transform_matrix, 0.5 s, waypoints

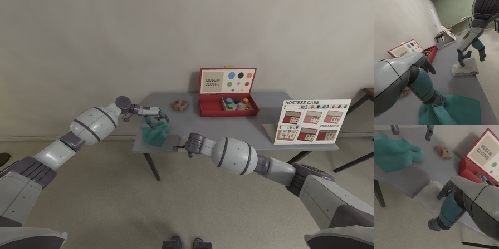R 549 -20 25, -5 -1 -100, 100 0 -5, 50, tips 21 10 153, 21 106 155, 8 54 93. L 687 177 117, -3 -34 -94, -33 89 -32, 53, tips 22 -8 153, 22 -108 155, 9 -54 93. Base. Head 0 48. Camera 127 0 732, 67 0 -74, 0 -100 0
right matrix: 0.004 0.999 -0.050 0.549 1.000 -0.005 -0.008 -0.020 -0.008 -0.050 -0.999 0.025; gripper: 0.050; thumb: 0.021 0.010 0.153; index: 0.021 0.106 0.155; middle: 0.008 0.054 0.093
left matrix: -0.943 -0.333 -0.026 0.687 -0.304 0.888 -0.345 0.177 0.138 -0.317 -0.938 0.117; gripper: 0.053; thumb: 0.022 -0.008 0.153; index: 0.022 -0.108 0.155; middle: 0.009 -0.054 0.093
base: 0.000 0.000 0.000
head: 0.000 0.837

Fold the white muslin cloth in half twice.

right matrix: 0.004 0.998 -0.057 0.531 1.000 -0.005 -0.010 -0.020 -0.011 -0.057 -0.998 0.024; gripper: 0.049; index: 0.022 0.104 0.154; middle: 0.009 0.054 0.092
left matrix: -0.943 -0.333 -0.026 0.688 -0.304 0.888 -0.344 0.176 0.138 -0.316 -0.939 0.117; thumb: 0.022 -0.007 0.154; index: 0.022 -0.107 0.155
head: 0.002 0.836
